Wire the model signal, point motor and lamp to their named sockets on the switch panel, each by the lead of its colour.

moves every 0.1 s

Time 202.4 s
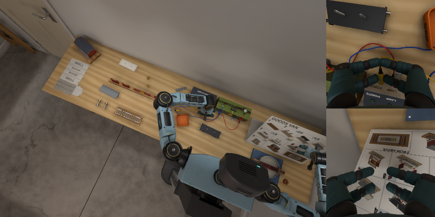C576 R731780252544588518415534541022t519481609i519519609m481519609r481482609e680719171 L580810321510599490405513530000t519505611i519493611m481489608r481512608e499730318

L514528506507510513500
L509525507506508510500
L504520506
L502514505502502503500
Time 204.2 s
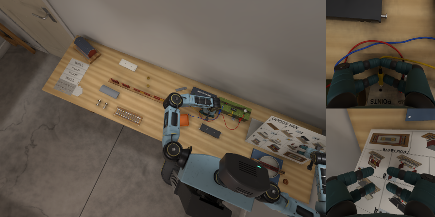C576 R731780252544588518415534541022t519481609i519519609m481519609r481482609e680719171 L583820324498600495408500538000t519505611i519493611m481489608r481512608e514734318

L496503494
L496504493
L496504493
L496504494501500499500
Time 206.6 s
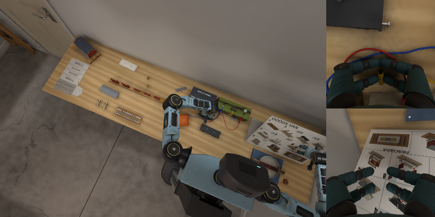C576 R731780252544588518415534541022t519481609i519519609m481519609r481482609e680719171 L581826320498600496408500538000t519504610i519493610m481489608r481512608e513737318

hold
hold
L499495500
L499489500
L500484503
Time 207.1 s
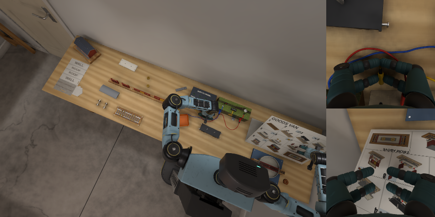C576 R731780252544588518415534541022t519481609i519519609m481519609r481482609e680719171 L581824320498600496408500538000t519504610i519493611m481489608r481512608e513737318

L501482506
L502486507
L502490507
L502495505
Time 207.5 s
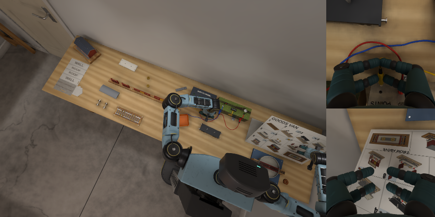C576 R731780252544588518415534541022t519481609i519519609m481519609r481482609e680719171 L582820323499600496408500538000t519504611i519493611m481489608r481512608e512735318

hold
L499499501
hold
hold
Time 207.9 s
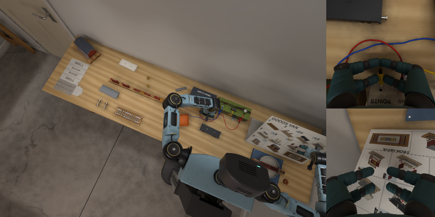C576 R731780252544588518415534541022t519481609i519519609m481519609r481482609e680719171 L582820323499600496408500538000t519504611i519493611m481489608r481512608e513735318

hold
L499500500
L500500502501502500500
L500501504501504500500
L500501505502506499500
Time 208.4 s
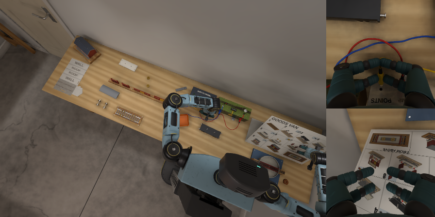C576 R731780252544588518415534541022t519481609i519519609m481519609r481482609e680719171 L583820324498600497409500541000t519504611i519493611m481489608r481512608e513735318

L500501505502506499500
L500501505
L500500506501503499500
L501500506
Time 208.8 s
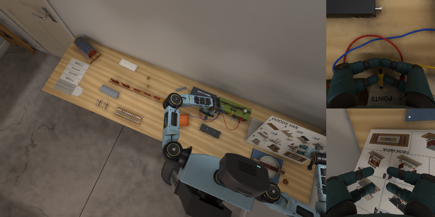C576 R731780252544588518415534541022t519481609i519519609m481519609r481482609e680719171 L583820326499600499411500545000t519504611i519493611m481489608r481512608e513735318

L501499506
L502499506
L502499507
L502500508
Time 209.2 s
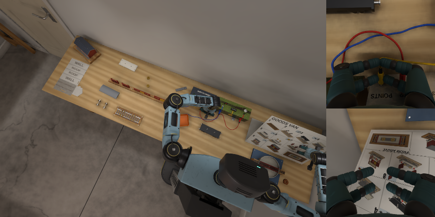C576 R731780252544588519415534541022t519481609i519519609m481519609r481482609e680719171 L584820327499600499411500546000t519504611i519493611m481489608r481512608e514735318

L503500508
L503500509
L502500507
L501500505
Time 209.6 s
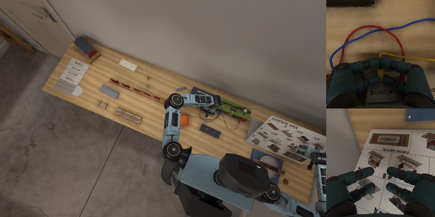C576 R731780252544588518415534541022t519481609i519519609m481519609r481482609e680719172 L585820330499600499411500545000t519504610i519493611m481490607r481511607e515735318

hold
L500500503
L499500501
hold
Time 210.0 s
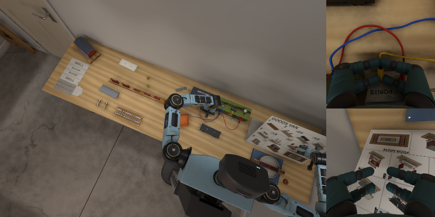C576 R731780252544588518415534541022t519481609i519519609m481519609r481482609e680719172 L585820330500600499411500545000t519504610i519493611m481490607r481511607e515735318

L498500500
hold
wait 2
L499500500500500500500
hold
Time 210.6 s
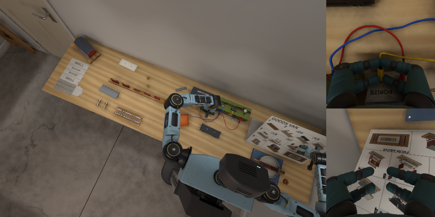C576 R731780252544588518415534541022t519481609i519519609m481519609r481482609e680719171 L585820330500600499411500545000t519504610i519493611m481490607r481511607e515735318

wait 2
Lt500496496
Lt500500498i500503497m500499500r500501500
Lt500508499i500496498m500496501r500503501
Lt500511499i500491498m500494501r500505501
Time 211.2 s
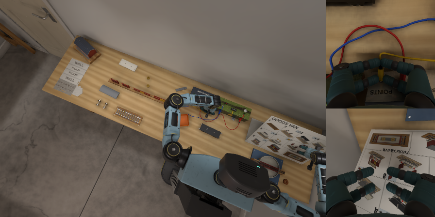C576 R731780252544588518415534541022t519481609i519519609m481519609r481482609e680719171 L585820330500600500411500545000t519508609i519492609m481489608r481512608e515735318

Lt500510500m500494502r500505502
Lt500506500i500494500r500505502
hold
L498499500r500503501
hold
L497500498499499501500
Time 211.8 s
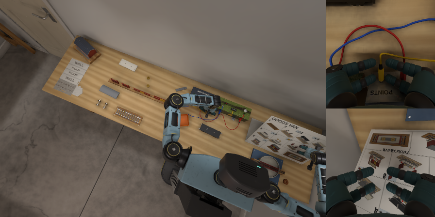C576 R731780252544588518415534541022t519481609i519519609m481519609r481482609e680719171 L585820330500600500411500545016t519516609i519484609m481484609r481517609e515735318

L496501496499497501500
L496502494499496501500
L496502493499495500500r500499500
hold
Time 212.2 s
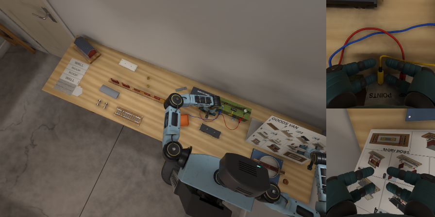C576 R731780253544588518415534541022t519481609i519519609m481519609r481482609e680719171 L584821329499600499409500542016t519516609i519484609m481484609r481518610e514736318

hold
hold
hold
L498501499500499500500
L498502498501499500500t500495500i500505500m500505500r500495500
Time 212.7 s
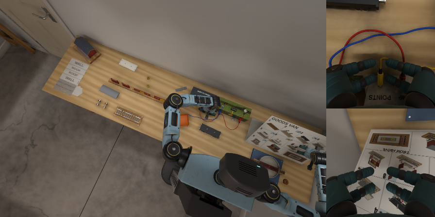C576 R731780252544588518415534541022t519481609i519519609m481519609r481482609e680719171 L584821328499600498408500539016t519516609i519484609m481484609r481517609e514736318

hold
L499501498501499500500t500495500i500505500m500505500r500495500
L499500499t500495500i500505500m500500499r500495500
Lt500495500i500505500m500499499r500500499
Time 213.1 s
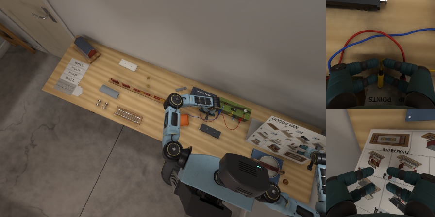C576 R731780252544588518415534541022t519481609i519519609m481519609r481482609e680719171 L584821327499600499408499538005t519510609i519490609m481487610r481512610e514736318

Lt500495500i500505500r500500499
Lt500496500i500505500
Lt500497497i500505496m500508496r500491495
Lt500491491i500514487m500517488r500482487
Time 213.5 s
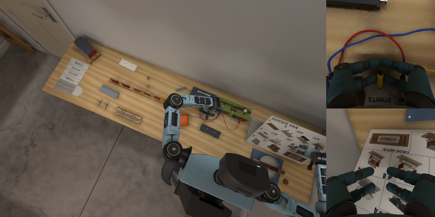C576 R731780252544588518415534541022t519481609i519519609m481519609r481482609e680719171 L584822327499600499408499538000t519506610i519493610m481486609r481512609e514736318

Lt500486485i500520478m500523479r500476478
Lt500485485i500521477m500523477r500477477
Lt500486486i500520478
Lt500486487m500522478
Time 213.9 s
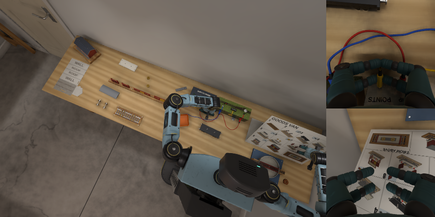C576 R731780252544588518415534541022t519481609i519519609m481519609r481482609e680719171 L584821327499600499408499538000t519506608i519495608m481488608r481509608e514736318

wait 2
L499499500
L499497500
L500497501500501499500
L500497503
L501498505
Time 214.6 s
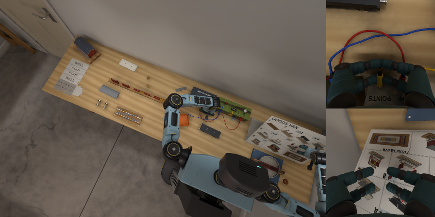C576 R731780252544588518415534541022t519481609i519519609m481519609r481482609e680719171 L584821327499600499408500539000t519506608i519495608m481488608r481509608e514736318

L502498507
L503499508
L504499510
L504499512
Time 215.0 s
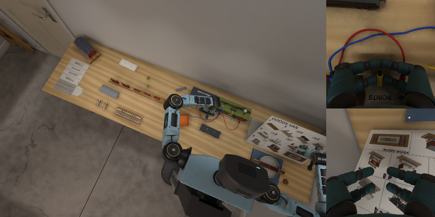C576 R731780252544588519415534541022t519481609i519519609m481519609r481482609e680719172 L584821328500600499408500539000t519505608i519495608m481488608r481509608e515736318

L504498513
L504498512
L504499513500499500500
L505499515
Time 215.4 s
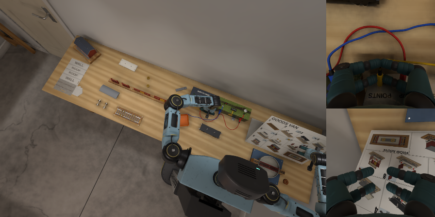C576 R730780251544588519415534541022t519481609i519519609m481519609r481482609e680719172 L584821329500600499408500539000t519505608i519495608m481488608r481509609e516737318

hold
L505499514
L504499512
L502498509
